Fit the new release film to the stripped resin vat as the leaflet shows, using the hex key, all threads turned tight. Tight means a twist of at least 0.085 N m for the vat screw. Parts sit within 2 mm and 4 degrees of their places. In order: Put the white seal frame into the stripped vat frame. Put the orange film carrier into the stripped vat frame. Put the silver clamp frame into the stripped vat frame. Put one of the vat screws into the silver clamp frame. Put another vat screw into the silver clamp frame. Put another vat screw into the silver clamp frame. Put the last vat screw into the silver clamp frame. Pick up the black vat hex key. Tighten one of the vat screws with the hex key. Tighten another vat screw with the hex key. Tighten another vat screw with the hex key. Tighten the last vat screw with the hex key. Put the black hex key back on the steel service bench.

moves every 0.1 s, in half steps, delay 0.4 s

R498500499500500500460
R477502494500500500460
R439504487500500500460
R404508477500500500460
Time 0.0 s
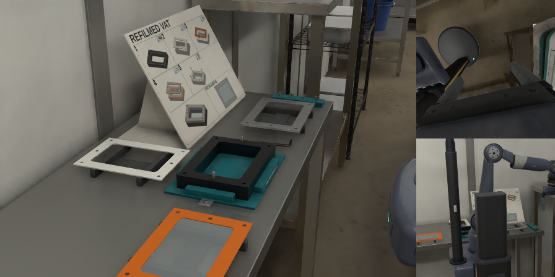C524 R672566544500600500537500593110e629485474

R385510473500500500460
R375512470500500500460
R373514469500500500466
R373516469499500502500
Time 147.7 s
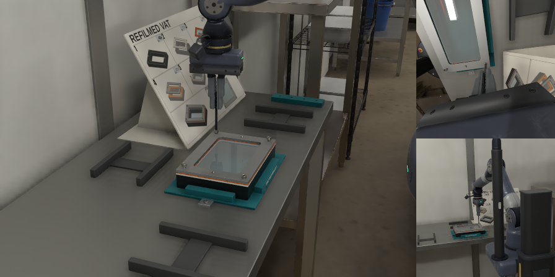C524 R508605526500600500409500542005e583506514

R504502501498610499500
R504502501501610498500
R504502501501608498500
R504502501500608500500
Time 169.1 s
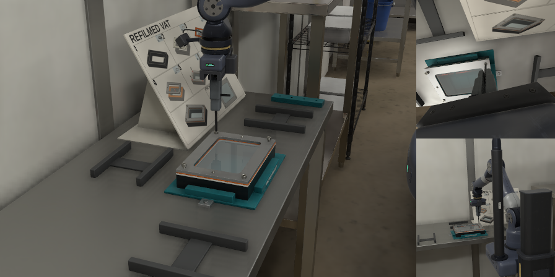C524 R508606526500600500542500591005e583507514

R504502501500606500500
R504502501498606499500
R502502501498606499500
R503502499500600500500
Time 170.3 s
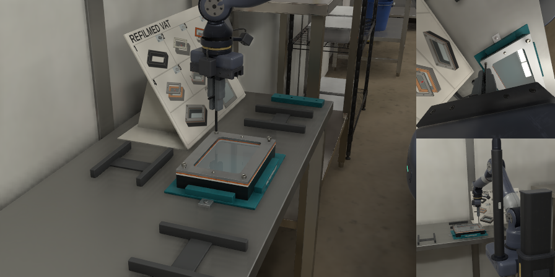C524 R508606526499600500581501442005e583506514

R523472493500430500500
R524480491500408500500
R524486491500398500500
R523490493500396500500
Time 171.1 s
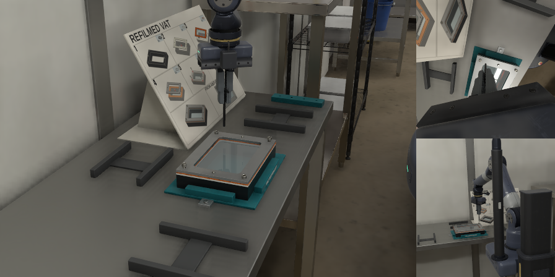C524 R514600524500600500593500538005e589501512

R521494494502396501500
R521496494500396500500
R521496494500394500500
R521496494500394500500
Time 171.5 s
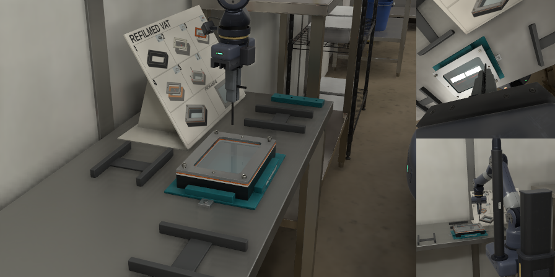C524 R518599522500600500537500593005e593499511

R521496492500394500500
R521496492500394500500
R521496494500394500500
R521498494500396500500
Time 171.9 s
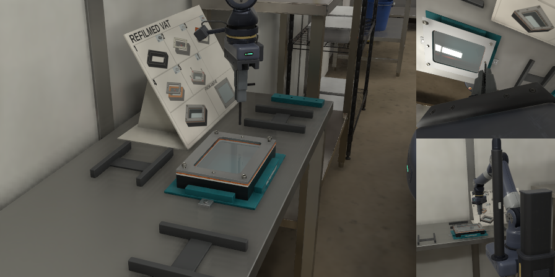C524 R522598520500600500460500592005e596496510

R521498492500394500500
R523496493500396500500
R523498493499394502500
R524500491499394502500
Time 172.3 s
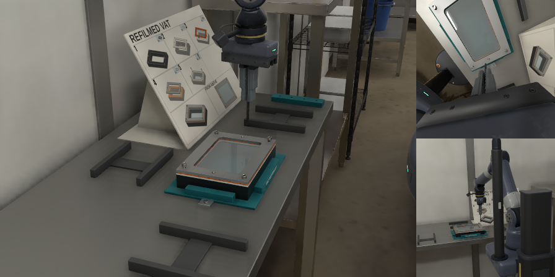C524 R527598519501600500406501535005e599494510

R526502490502394501500
R526506492502400501500
R523510493500422500500
R521514494500448500500
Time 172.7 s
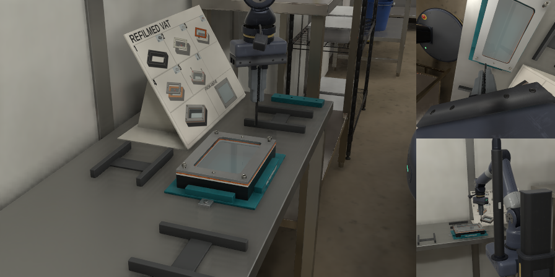C524 R531598517500600500410500457005e603492509

R514512496500470500500
R509508499500484500500
R504504499500492500500
R502500501
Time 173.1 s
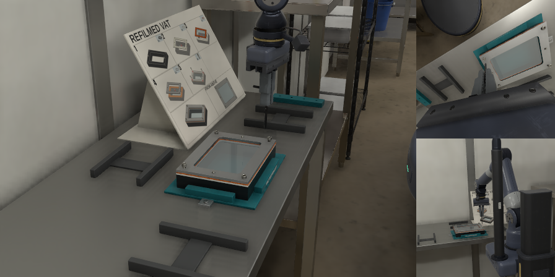C524 R537600515500600500458500409005e606491508

hold
hold
R502506501
R502514501
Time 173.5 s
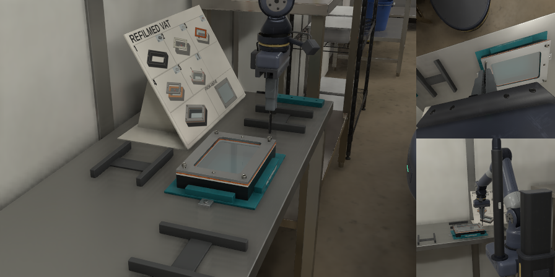C524 R538601514500600500465500406005e606491508

R502516501
R502514501500508500500
R501508503500544500500
R502502501498582499500
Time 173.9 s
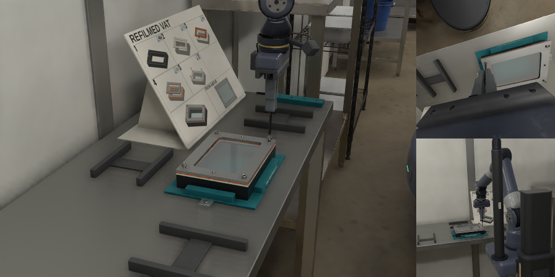C524 R538603514500600500465500406005e605492508

R502502501498600499500
R502502501500604500500
R502502501500604500500
R502502501500604500500
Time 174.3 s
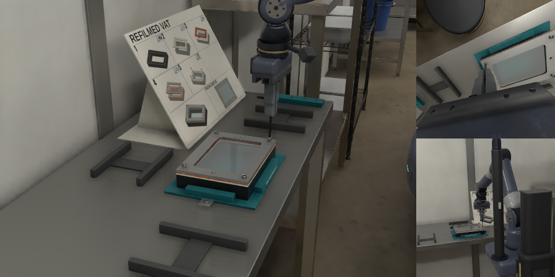C524 R538604514500600500438500422005e604492508

R502502501500602500500
R502502501500604500500
R503502503498606499500
R503502503498604499500
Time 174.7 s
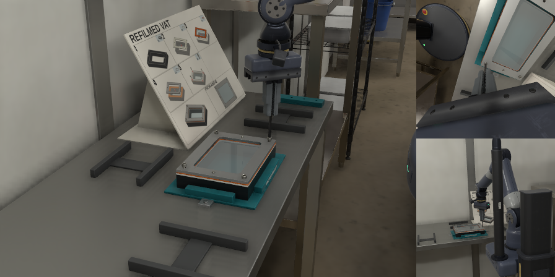C524 R538604514500600500401500488005e604492508

R502502501500604500500
R502502501500604500500
R502502501500606500500
R504502501498604499500
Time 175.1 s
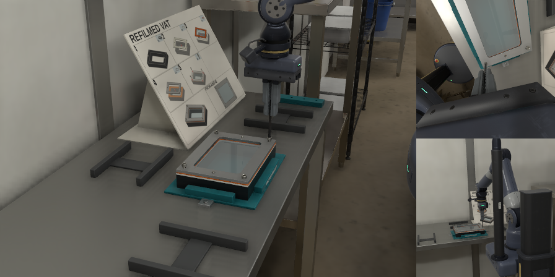C524 R538605514500600500427500569005e604492508

R504502501498604499500
R502502501498604499500
R502502501501604498500
R502502501501604498500
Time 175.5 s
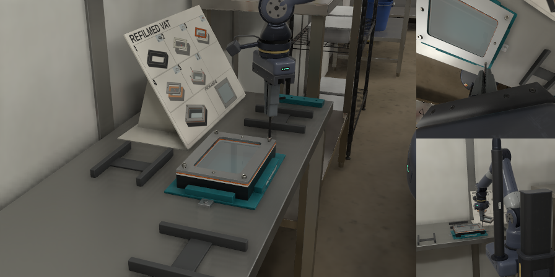C524 R538605514500600500487500599005e604492508

R504502501498604499500
R504502501498604499500
R504502501500604500500
R502502501500604500500
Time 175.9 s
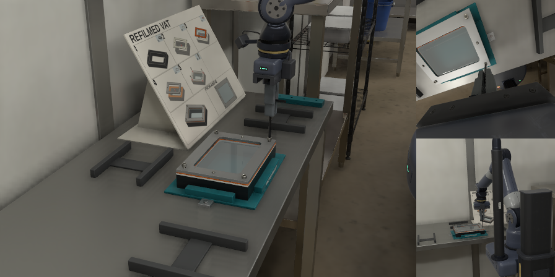C524 R538605514500600500561500580005e604492508

R502502501498604499500
R502502501498604499500
R502502501500604500500
R502502501500606500500
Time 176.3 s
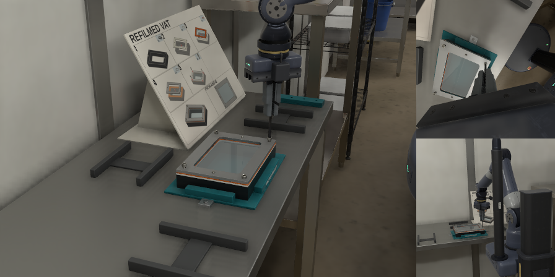C524 R538605514500600500599500514005e604492508

R502502501498606499500
R502502501498606499500
R502502501500604500500
R502502501500596500500
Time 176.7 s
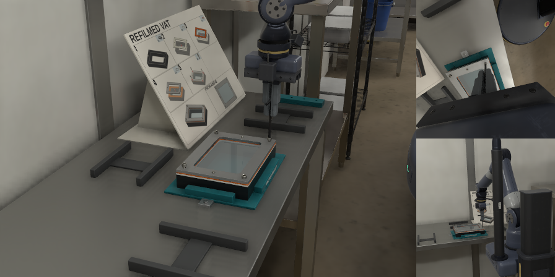C524 R538605514500600500580500440005e604492508

R502502501500560500500
R502502501500522500500
hold
hold
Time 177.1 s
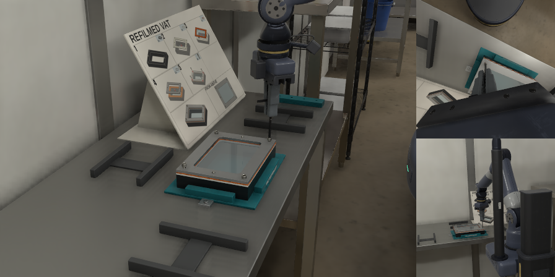C524 R538605514500600500511500401005e604492508

R502490501500490500500
R502482501500472500500
R502484501500440500500
R502492501500408500500
